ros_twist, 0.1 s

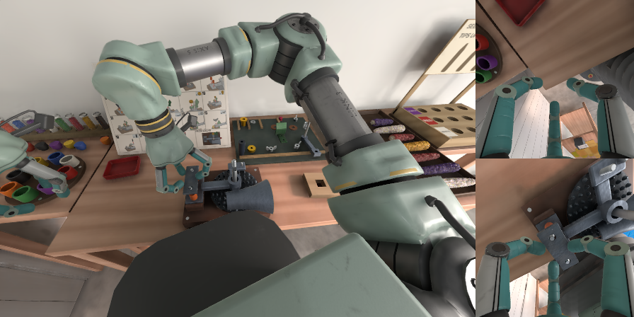R 359 1 101, -11 -10 -99, -95 -27 14, 34, tips 0 -24 131, 26 15 134, -19 9 130. L 395 268 148, 1 0 -100, -27 -96 -1, 45, tips 0 30 146, 27 -15 147, -26 -16 146. Base. Head -22 47. Camera 99 -28 429, 63 -26 -73, -37 -93 0

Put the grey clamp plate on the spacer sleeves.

right_twist: {linear: {x: 0.002, y: 0.001, z: -0.035}, angular: {x: 0.00, y: 0.00, z: 0.00}}
right_gripper: {position: 0.020}
right_thumb: {thumb_x: 0.000, thumb_y: 0.000, thumb_z: 0.000}
right_index: {index_x: 0.000, index_y: 0.000, index_z: 0.000}
right_middle: {middle_x: 0.000, middle_y: 0.000, middle_z: 0.000}
left_twist: {linear: {x: 0.000, y: 0.000, z: 0.000}, angular: {x: 0.00, y: 0.00, z: 0.00}}
left_gripper: {position: 0.045}
left_thumb: {thumb_x: 0.000, thumb_y: 0.000, thumb_z: 0.000}
left_index: {index_x: 0.000, index_y: 0.000, index_z: 0.000}
left_middle: {middle_x: 0.000, middle_y: 0.000, middle_z: 0.000}
cmd_vel: {linear: {x: 0.000, y: 0.000}, angular: {z: 0.00}}
head: {pan: 0.00, tilt: 0.00}
